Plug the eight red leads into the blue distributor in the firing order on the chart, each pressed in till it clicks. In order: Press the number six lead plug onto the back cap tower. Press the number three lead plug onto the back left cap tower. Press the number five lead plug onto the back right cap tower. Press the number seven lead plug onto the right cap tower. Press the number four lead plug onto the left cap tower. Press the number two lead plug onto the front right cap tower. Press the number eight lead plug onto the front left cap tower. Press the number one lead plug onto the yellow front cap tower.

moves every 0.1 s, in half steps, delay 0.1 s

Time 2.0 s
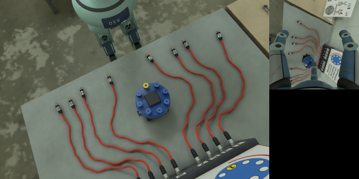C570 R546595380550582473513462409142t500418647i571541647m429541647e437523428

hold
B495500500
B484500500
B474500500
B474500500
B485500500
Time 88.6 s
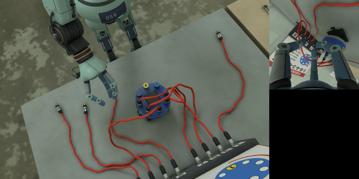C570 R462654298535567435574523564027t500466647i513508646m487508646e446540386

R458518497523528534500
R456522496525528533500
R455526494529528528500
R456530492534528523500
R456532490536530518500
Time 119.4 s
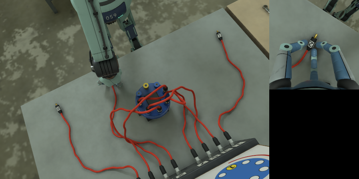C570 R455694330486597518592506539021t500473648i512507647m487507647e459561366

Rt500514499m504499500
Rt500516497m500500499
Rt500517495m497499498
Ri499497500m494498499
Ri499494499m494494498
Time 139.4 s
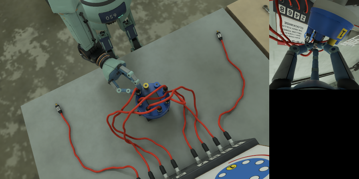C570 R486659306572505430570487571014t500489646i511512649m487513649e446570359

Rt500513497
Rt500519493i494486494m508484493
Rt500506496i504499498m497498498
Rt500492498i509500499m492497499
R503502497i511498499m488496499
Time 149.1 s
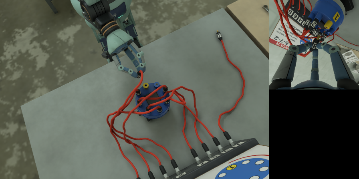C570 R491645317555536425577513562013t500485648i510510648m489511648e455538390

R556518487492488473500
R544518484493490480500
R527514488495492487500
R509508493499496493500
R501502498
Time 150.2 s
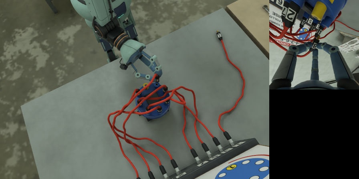C570 R504649314567520429573500569013t500485648i510510648m489511648e461552375

R501524498499500506500
R501526498
R500522500
R500516500
R500512500
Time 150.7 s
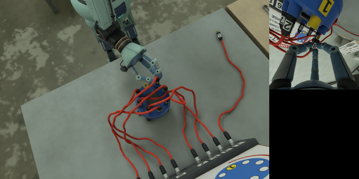C570 R504654314567522429573502569013t500485648i510510648m489511648e461555371

R500512500
R500510500
R500506500
hold
hold
R500508500
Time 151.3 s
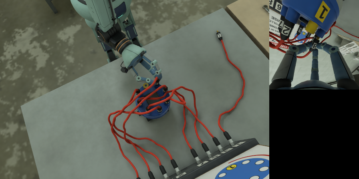C570 R504657314567521429573502569013t500485648i510510647m489511648e462558369

R499514502
R500518500
R500520500
R500522500
R500522500
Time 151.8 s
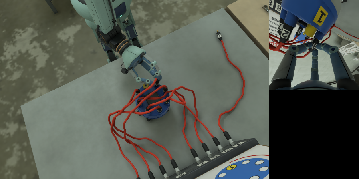C570 R503659314567521429573502569013t500485648i509510647m488510648e462560368

R501518503
hold
R502512501
R502506501
R502502501
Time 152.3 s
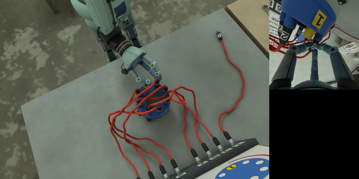C570 R503659314567520428573502569013t500485648i508510647m487510648e462561367

R503500503
R503500503
hold
hold
Rt500491498i499500500m497496498
Rm494494498
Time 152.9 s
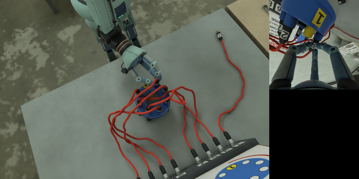C570 R503659314567521428573502568013t500485648i509510648m488510648e462560368

Rt500491497i500501500m491494498
Rt500491497m493494498
Rt500484500m497495499
Rt500487502m504498500
Rt500492503m509500501
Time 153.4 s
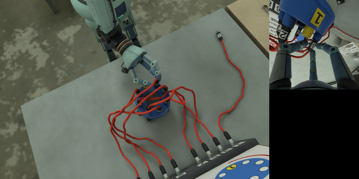C570 R504659315567522429573502569026t500470645i509510648m481505645e463560368

Rm511504501
Rm513506500
Rt500501500m513504498
Rm507500498
Rt500502500i501499500m496497500
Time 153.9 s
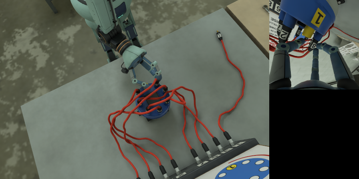C570 R504659314567522429573502569027t500462648i509510648m494512647e462560368

Rt500502499i502498499m492496500
R499498506t500503499i503498499
R499496513m491497500
R498492514506502502500t500501500m493498500
R497490516513504506500m498500500
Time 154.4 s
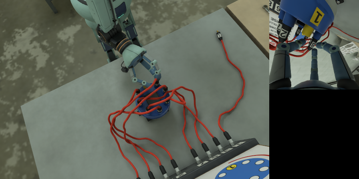C570 R504659316567522429573502569026t500465647i512508647m488507646e463559368

R501488524519506511500m501501500
R508486532525506513500
R522488544533506514500
R537492555540506517500m501500500
R553496560544506519500
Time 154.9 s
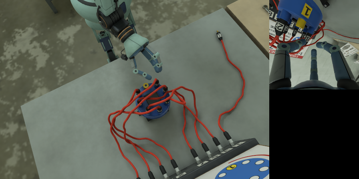C570 R505656324560542432576495564028t500466647i513508647m486507646e464545382

R563502562545506517500
R572508561545506517500
R578514562544506519500
R585518560543508521500
R590522560543508521500
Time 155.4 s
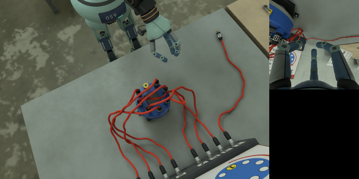C570 R522659342546575453582484555027t500466647i513508647m486507646e470535402

R593526562543508521500
R596530561542510524500
R602536561539512525500i501499500
R601538559537512525500
R598542555535512524500
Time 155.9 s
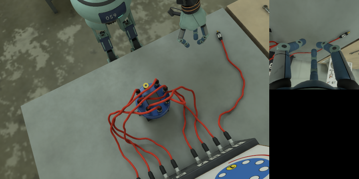C570 R547666359523596483591485539027t500466647i513508647m486507646e486541402

R597546553533514525500
R596550550531514524500
R593552547527514523500
R579552538524512519500
R562550529520510515500
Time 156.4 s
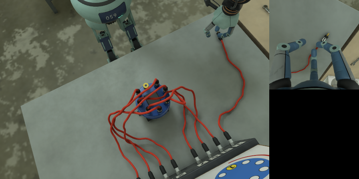C570 R573679375498599510597499523027t500466647i514507647m486507646e512566399

R542544518511506509500
R524534510506504502500
R509520504
R503506499500500500500
hold
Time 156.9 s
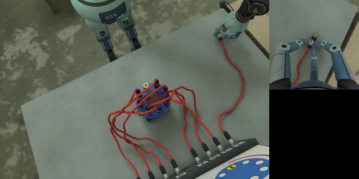C570 R583689380491597521598506518027t500466647i514507647m486507646e522584398

hold
R500508500501498498500
R502516501
R502520501500498500500
R501518498
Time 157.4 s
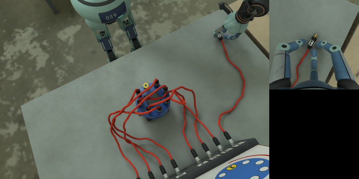C570 R584691380491597521598505519027t500466647i514507647m486507646e522586398

R500514500
R500510500
hold
hold
Rm500501501
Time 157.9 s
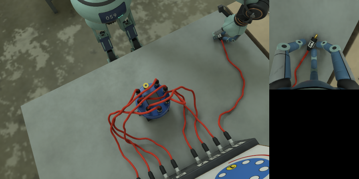C570 R584694380490597521598505520027t500466647i514507647m487507646e523588398

hold
Rt500510500i497499500
Rt500509503m503498500
Rt500509503m506497500
Rt500512501i498499500m508496499
Rt500516498m503498500
Rt500517496m500499499
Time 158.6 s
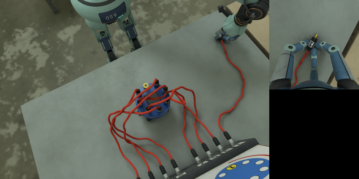C570 R584694380490597521598506520016t500476650i511506647m491506647e523588398

Rt500520494m498498498
Ri499497499m496496498
Ri499493498m495492498
Ri500488496m497487496
Ri500485495m500485496
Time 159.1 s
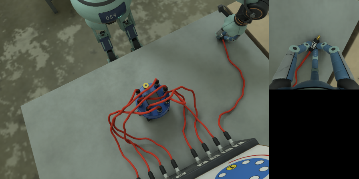C570 R584694380490597521598506520015t500484650i510510647m489511647e523588398

hold
hold
Rt500516492i500496500m502497501
Rt500524487i500494501m504495501
Rt500527485i499491500m505493500
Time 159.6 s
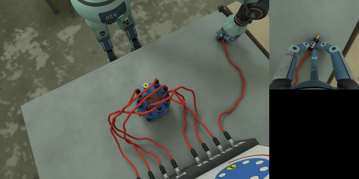C570 R584694380490597521598506520014t500482651i510509646m489508646e523588398

Rt500527484i499486499m504488499
Rt500527483i496483496m504483497
Rt500527483i494482493m505482494
hold
hold
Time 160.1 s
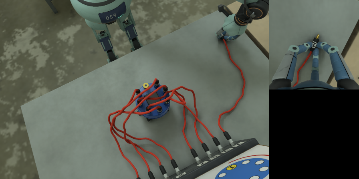C570 R584693380491597521598505520014t500486648i512510650m491512649e523588398

hold
R494484499499498493500
R486464496497498488500
R469444487493500482500
R451436477488502477500
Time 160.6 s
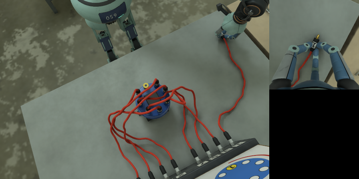C570 R583690379495598519598501520014t500486648i511510649m490512649e520581398

R430430466483502473500
R412432458478504471500
R402436454471506470500
R399442452468508473500
R399448452465508474500
